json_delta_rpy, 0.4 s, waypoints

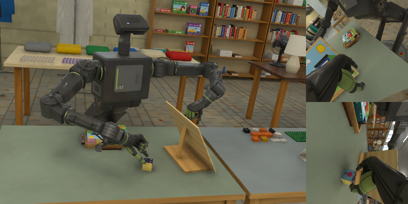R 502 -120 50, 50 54 -67, -74 67 -1, 30, tips 15 15 124, 15 78 126, 6 43 74, -10 40 66, -21 39 60. L 349 262 105, -1 0 -100, 33 94 0, 34, tips 15 -13 125, 15 -80 125, 6 -43 74, -9 -41 65, -22 -39 60. Base. Camera 1542 -832 742, -78 54 -33, 54 84 11

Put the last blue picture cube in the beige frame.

{"right": {"position": {"x": -0.8, "y": -0.1, "z": -24.0}, "rotation": {"roll": 0.0, "pitch": 0.0, "yaw": -0.3}, "grip": 0.21, "thumb": {"thumb_x": 0.0, "thumb_y": 6.7, "thumb_z": 0.0}, "index": {"index_x": 0.1, "index_y": -8.8, "index_z": 0.0}, "middle": {"middle_x": 0.0, "middle_y": 0.0, "middle_z": 0.1}, "little": {"little_x": -0.3, "little_y": 0.3, "little_z": -1.3}}, "left": {"position": {"x": 0.0, "y": 0.4, "z": -0.1}, "rotation": {"roll": -0.6, "pitch": 0.2, "yaw": -0.1}, "thumb": {"thumb_x": 0.1, "thumb_y": -0.1, "thumb_z": 0.0}, "index": {"index_x": 0.0, "index_y": -0.2, "index_z": 0.0}, "middle": {"middle_x": 0.0, "middle_y": 0.0, "middle_z": 0.1}, "little": {"little_x": 0.3, "little_y": 0.2, "little_z": -0.8}}, "base": {"forward": -0.5, "left": -0.2, "turn_left": 0.0}}
